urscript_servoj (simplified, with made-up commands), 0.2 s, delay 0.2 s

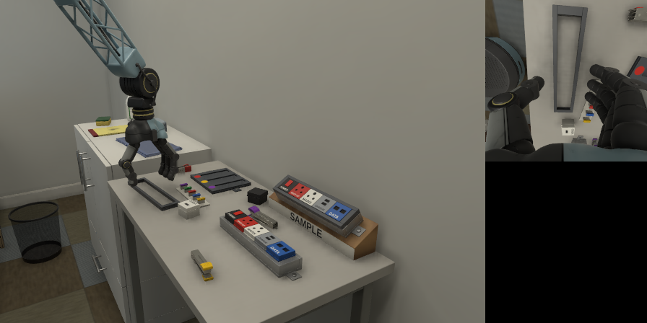R joints -15 51 2 90 -3 38 22, 772 207 63, 2 0 -100, 100 -6 2, 82, tips 0 -54 176, 30 51 178, 0 52 178, -30 52 178. Torso joints 528. Camera 288 -789 459, 62 72 -32, 76 -65 -1
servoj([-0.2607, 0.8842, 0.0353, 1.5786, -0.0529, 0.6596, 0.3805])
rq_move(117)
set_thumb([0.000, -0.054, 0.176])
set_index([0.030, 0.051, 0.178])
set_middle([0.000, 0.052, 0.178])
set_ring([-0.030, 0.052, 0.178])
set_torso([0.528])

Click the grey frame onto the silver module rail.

servoj([-0.2631, 0.9326, 0.0323, 1.5692, -0.0537, 0.6198, 0.3816])
rq_move(143)
set_thumb([0.000, -0.046, 0.176])
set_index([0.030, 0.043, 0.178])
set_middle([0.000, 0.043, 0.178])
set_ring([-0.030, 0.044, 0.178])
